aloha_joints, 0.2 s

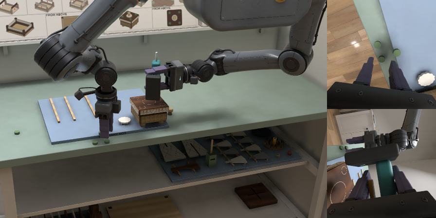R joints 8 10 -40 79 -56 15 84, 309 157 963, -8 100 -3, -7 3 100, 51. L joints -14 51 -23 110 -65 -48 -18, 243 326 825, 1 0 -100, 87 -50 1, 38. Torso joints 645. Base. Camera -1166 676 1630, 83 -33 -44, -35 -94 4
[-0.238, 0.897, -0.400, 1.922, -1.139, -0.843, -0.312, 0.40, 0.140, 0.169, -0.703, 1.377, -0.984, 0.256, 1.465, 0.55, 0.645, 0.000, 0.000, 0.000]

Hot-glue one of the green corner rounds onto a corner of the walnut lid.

[-0.229, 0.890, -0.405, 1.916, -1.152, -0.848, -0.305, 0.40, 0.140, 0.169, -0.703, 1.377, -0.984, 0.256, 1.466, 0.53, 0.645, 0.000, 0.000, 0.000]
